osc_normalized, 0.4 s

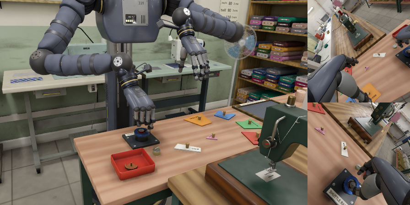R 532 -134 65, 0 0 -100, 96 27 0, 21, tips 15 22 125, 15 72 126, 7 43 74, -10 40 65, -21 39 59. L 465 76 214, 0 0 -100, -100 0 0, 96, tips 15 12 123, 21 -106 124, 4 -106 125, -13 -107 122, -28 -104 102. Camera 1187 -439 434, -83 43 -36, 44 90 4

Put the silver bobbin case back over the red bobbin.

[0.319, 0.038, 0.040, -0.001, 0.002, -0.014, 0.58, 0.000, 0.000, 0.000, 0.005, -0.008, 0.000, 0.000, 0.000, 0.000, 0.000, 0.000, 0.000, 0.000, 0.000, 0.000, -0.001, 0.001, 0.000, 0.000, 0.000, 0.000, -1.00, 0.000, 0.000, 0.000, 0.000, 0.000, 0.000, 0.000, 0.000, 0.000, 0.000, 0.000, 0.000, 0.000, 0.000, 0.000]
